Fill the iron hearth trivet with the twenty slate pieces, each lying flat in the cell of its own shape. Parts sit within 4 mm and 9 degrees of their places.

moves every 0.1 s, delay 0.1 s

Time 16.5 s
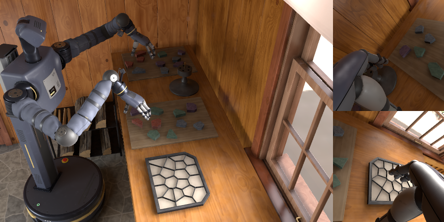C540 R470762560500600500597500477096t515488623i521606624m504606625r487607622l472604602e399751511 L472747665500600500403500523096t515512623i521394624m504394625r487393622l472396602e415742730

hold
R496500497
R491500491500501500500
R481500481500503500500
R470500470500504500500
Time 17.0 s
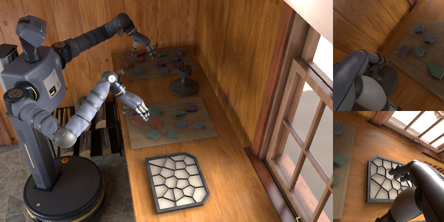C540 R466762556500600500597500475096t515488623i521606624m504606625r487607622l472604602e396752507 L472747666500600500403500523096t515512623i521394624m504394625r487393622l472396602e415742730

R462500461500505500500
R458500457500505500500e457495460
R457500457500505501500e452490461
R457500457500506501500e450494467
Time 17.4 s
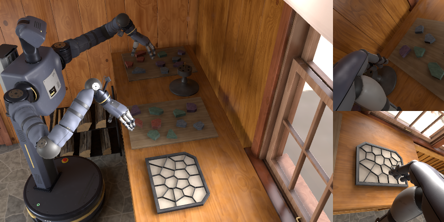C540 R450763541501600500595499469096t515488623i521606624m504606625r487607622l472604602e384752495 L472747665500600500403500523096t515512623i521394624m504394625r487393622l472396602e415743730

R457500458500506501500
R457500457500505501500
R457500457500505500500
R457500456500506500500
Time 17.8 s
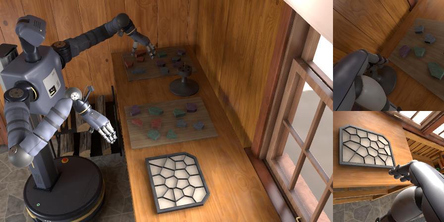C540 R429763520501600500592499460096t515488623i521606624m504606625r487607622l472604602e353750480 L472747665500600500403500523096t515512623i521394624m504394625r487393622l472396602e414742730

R457501457500506501500
R457500457500506501500
R461500461500505500500
R467500468500504500500
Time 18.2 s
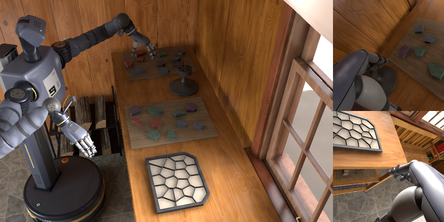C540 R411763502500600500588500453096t515488623i521606624m504606625r487607622l472604602e322743478 L472747665500600500403500523096t515512623i521394624m504394625r487393622l472396602e414742730

R476500476500503500500
R486500484500502500500
R493500492
R498500497
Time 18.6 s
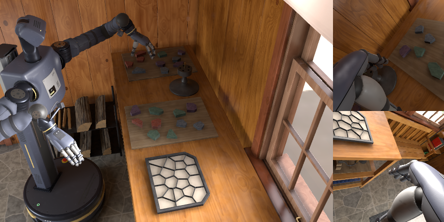C540 R404763494501600500587500450096t515488623i521606624m504606625r487607622l472604602e308737481 L472747665500600500403500523096t515512623i521394624m504394625r487393622l472396602e414742730

hold
hold
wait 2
Li501500500r500511501l500502501
Li502500500m501500500r500542494l502524507
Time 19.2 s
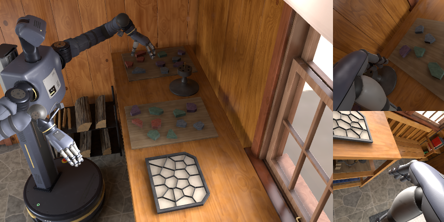C540 R404763494500600500587500450096t515488623i521606624m504606625r487607622l472604602e308737481 L472747665500600500403500523096t515512623i521394624m504394625r488396622l472396603e414742730

Li502500500m502500500r502563467l506554496
Lr503549448l507560468
Lr502521458l504536455
Ll501510466
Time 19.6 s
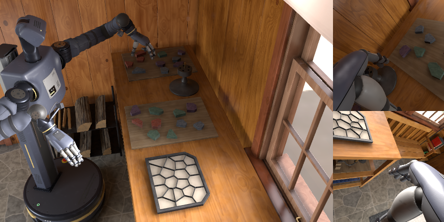C540 R403763494500600500587500450096t515488623i521606624m504606625r487607622l472604602e308737481 L472747665500600500403500523096t515512623i523394624m506394625r490461574l479462576e414742730

Ll500499487
Lr500500498l501500497
Lr500500498l501500498 B500500496
Lr500500498 B500500487
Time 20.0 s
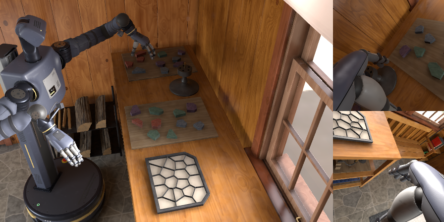C540 R403763494500600500586500450096t515488623i521606624m504606625r487607622l472604602e308737481 L472747665500600500403500523096t515512623i523394624m506394625r490461569l479462562e415742730

Lr500500498 B500500474
R499500499 L500499498l500500499 B500500461
R498500498500501500500 Lr500499499l500499499 B500500450
Lr500499499 B500500440
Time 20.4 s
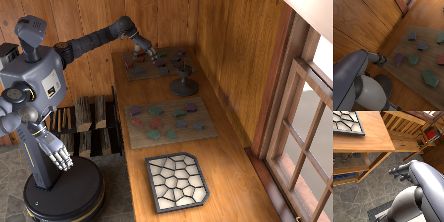C540 R389763487500600500580500440096t515488623i521606624m504606625r487607622l472604602e293737484 L476747649500600500406500534096t515512623i523394624m506394625r490461567l479462560e426742720

L499500499 B500500433
R499500500 B500500428
L500500499 B500500426
B500500425
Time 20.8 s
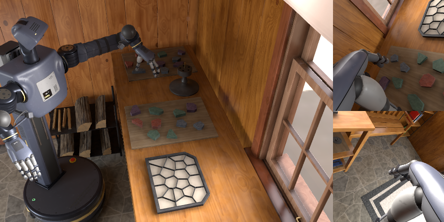C540 R359763477500600500565500424096t515488623i521606624m504606625r487607622l472604602e265737495 L479747616500600500415500553096t515512623i523394624m506394625r490460567l479461560e446742696

B500500426
B500500430
B500500437
B500500445
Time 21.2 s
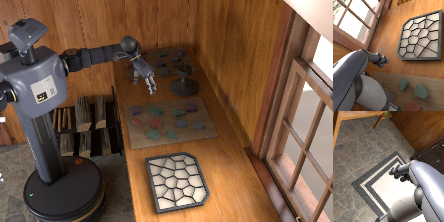C540 R328763473500600500548500412096t515488623i521606624m504606625r487607622l472604602e240737511 L475747584500600500428500570096t515512623i523394624m506394625r490460567l479461560e460742669

L500500502 B500500455
B500500467
R501500501 B500500480
R502500501 L501500501 B501500491
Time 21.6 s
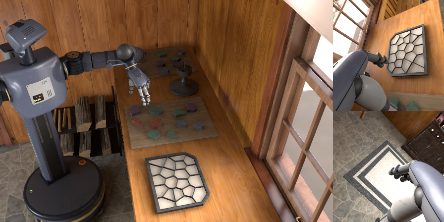C540 R313763474500600500538500407096t515488623i521606624m504606625r487607622l472604602e229737522 L471747569500600500436500577096t515512623i523394624m506394625r490460567l479461560e464742655

R503500500 L501500502 B507500499
B518500501
B532500501
B544500500
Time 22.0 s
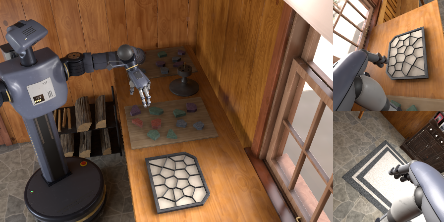C540 R317762469501600499538499407096t515488623i521606624m504606625r487607622l472604602e234737515 L475746565500600499436501577096t515512623i523394624m506394625r490460567l479461560e469742650

R502502496 B553500500
B559500500
B562500500
B562500500
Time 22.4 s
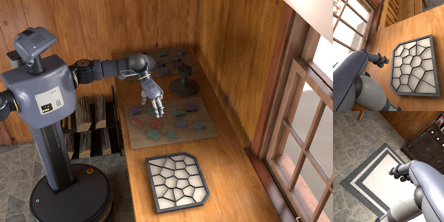C540 R334763449500600500538500407096t515488623i521606624m504606625r487607622l472604602e250737496 L492747544500600500436500577096t515512623i523394624m506394625r490460567l479461560e485742631

B559500500
L500500500 B553500500
B544500500
B533500500
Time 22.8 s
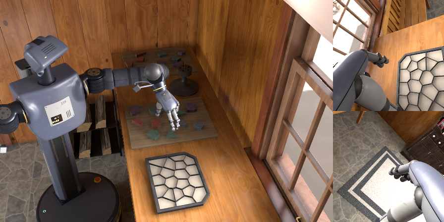C540 R349763431500600500538500407096t515488623i521606624m504606625r487607622l472604602e265737478 L507747525500600500436500577096t515512623i523394624m506394625r490460567l479461560e500742613

B520500500
B508500501
B501500508
B499500521
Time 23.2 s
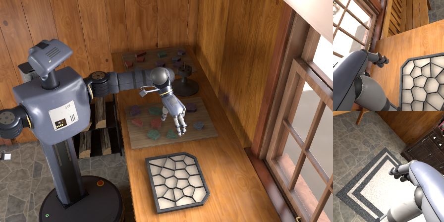C540 R353763427500600500538500408096t515488623i521606624m504606625r487607622l472604602e269737473 L510747523500600500436500577096t515512623i523394624m506394625r490460567l479461560e503742609

R501499501500499500500 B499500537
L503501501 B500500550
R503500500 B501500560
R502500501 B500500567
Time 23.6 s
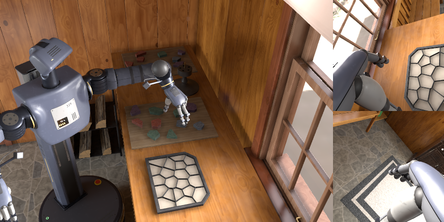C540 R374763426500600500552500414096t515488623i521606624m504606625r487607622l472604602e284737461 L516747544500600500426500567096t515512623i523394624m506394625r490460567l479461560e496742628

B500500572
L499499502 B500500573
B500500572
B500500567
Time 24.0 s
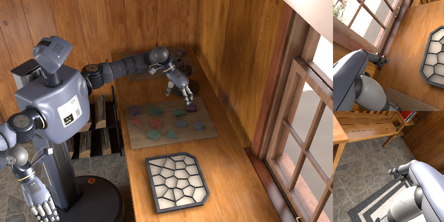C540 R405763432500600500569500428096t515488623i521606624m504606625r487607622l472604602e310737445 L518747577500600500413500549096t515512623i523394624m506394625r490460567l479461560e481742655

B500500560
L499500499 B500500549
R499500499 B500500537
B500500524
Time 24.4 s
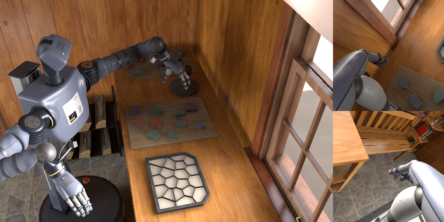C540 R425763439500600500579500439096t515488623i521606624m504606625r487607622l472604602e327737438 L516747599500600500407500536096t515512623i523394624m506394625r490460567l479461560e469742669

R499500499 L500500498
R498500499 L500500497
hold
L500499500
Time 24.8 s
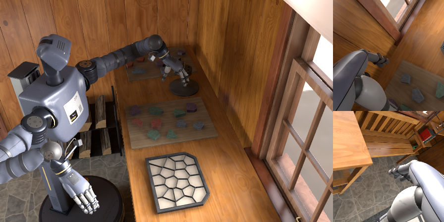C540 R428763440500600500581500441096t515488623i521606624m504606625r487607622l472604602e333737437 L515747602500600500406500533096t515512623i523394624m506394625r490460567l479461560e465742673

hold
hold
L500500500
hold
hold
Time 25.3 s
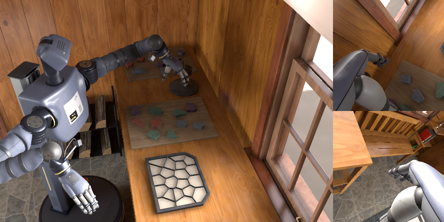C540 R428763440500600500581500441096t515488623i521606624m504606625r487607622l472604602e332737437 L515747602500600500406500533096t515512623i523394624m506394625r490460567l479461560e465742673

L497502507500497500500t500492501i500511501m500508500
L493505517500493500500t500488501i500513501m500512500
L487510531500487500500t500493501i501506500m500512500
L482515544500481500500t500495500i501503500m500505500
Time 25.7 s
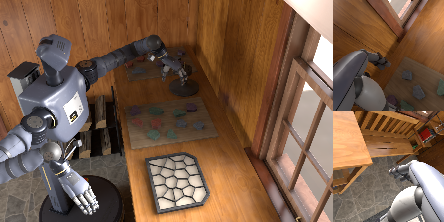C540 R429763440500600500581500441096t515488623i521606624m504606625r487607622l472604602e332737437 L512749609500600500403500523082t515502624i523406625m506405625r490460567l479461560e460743678

L479519552500478500500t500495500i500502500l500500499
L478521554500477500500t500485501i499508501m500504500r500500498l500500498
L477523555500476500500t500496500i500502500m500503500r500500499l500500499
L477523555500476500500t500503500i500499500m501500500l500500501
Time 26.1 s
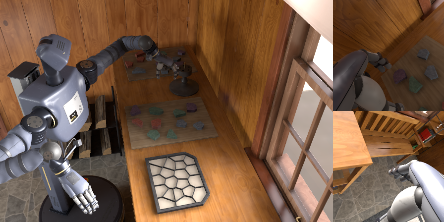C540 R428763440500600500581500441096t515488623i521606624m504606625r487607622l472604602e332737437 L504757630501600500400501493068t515493625i523411626m506409625r490460565l479461559e445743690

L477523555500476501500m500498500r500500501
L477523554500476501500i500498500
L478523554501476500500e448489509
L478524555501477500500e450492505
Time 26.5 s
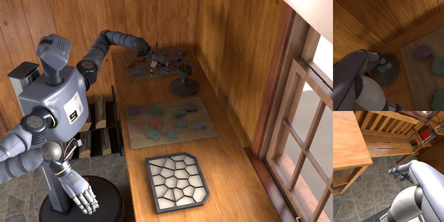C540 R428763440500600500581500441096t515488623i521606624m504606625r487607622l472604602e332737437 L493769657500600500412500453076t515498625i524408626m506408625r490460566l478461560e413737700

L478524555500477500500
L477525555500476500500
L477525555500476501500
L478525555501476501500
